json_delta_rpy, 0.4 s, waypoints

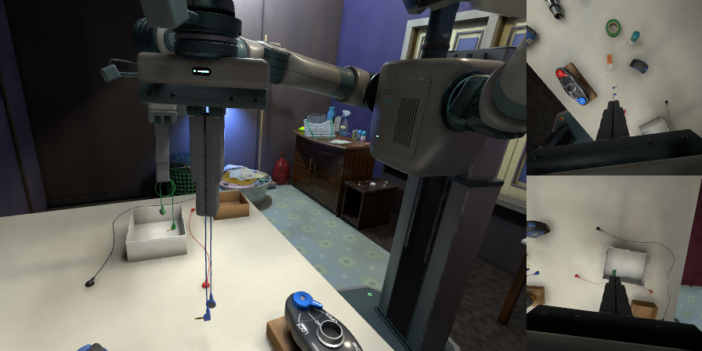R 751 104 176, 3 2 -100, 13 -99 -1, 1. L 674 376 232, 0 0 -100, 96 -27 0, 1. Camera 692 700 383, -24 -91 -33, -97 24 5

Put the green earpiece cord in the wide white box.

{"right": {"position": {"x": -2.3, "y": -10.0, "z": -50.0}, "rotation": {"roll": -0.4, "pitch": -0.1, "yaw": 0.0}, "grip": 0.01}, "left": {"position": {"x": 0.2, "y": -0.2, "z": 0.0}, "rotation": {"roll": -0.1, "pitch": 0.1, "yaw": 0.4}, "grip": 0.03}}
